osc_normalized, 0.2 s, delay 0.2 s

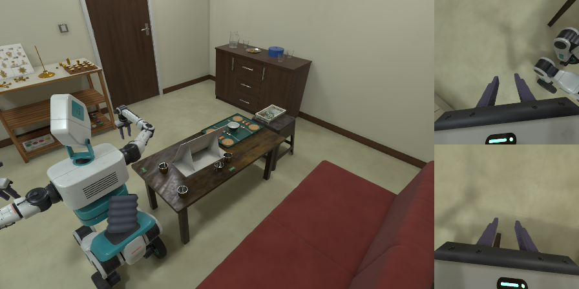R 575 -471 109, 14 0 -99, -1 -100 0, 48. L 336 328 218, 18 -19 -97, -71 -71 0, 45. Base. Camera -1058 265 1245, 53 -60 -59, -74 -67 2

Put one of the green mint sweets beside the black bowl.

[0.005, 0.002, -0.001, 0.000, 0.000, 0.000, 0.25, 0.000, 0.000, 0.000, 0.000, 0.000, 0.000, 0.30, 0.000, 0.000, -0.052]
